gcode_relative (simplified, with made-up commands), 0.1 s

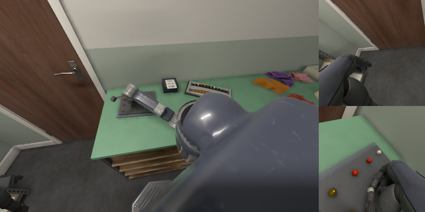R 584 -330 18, 0 0 -100, 89 -45 0, 1, tips 17 35 106, 18 58 108, 7 43 74, -10 40 66, -22 39 60. L 441 220 150, 0 0 -100, -100 0 0, 96, tips 15 12 123, 21 -106 124, 4 -106 125, -13 -107 122, -28 -104 102. Base. Head -50 48. Camera 84 -60 598, 43 -51 -75, -76 -65 0

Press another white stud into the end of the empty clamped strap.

T1 G91 G1 X0.0 Y0.0 Z0.0 A0.0 B0.0 C0.0 S0.4
T1 M100 (thumb) 0.9 2.9 -2.2
T1 M100 (index) 1.2 -1.8 -1.9
T1 M100 (middle) 0.0 -0.2 -2.0
T1 M100 (ring) 0.0 0.6 -1.9
T1 M100 (little) 1.1 0.5 -2.2
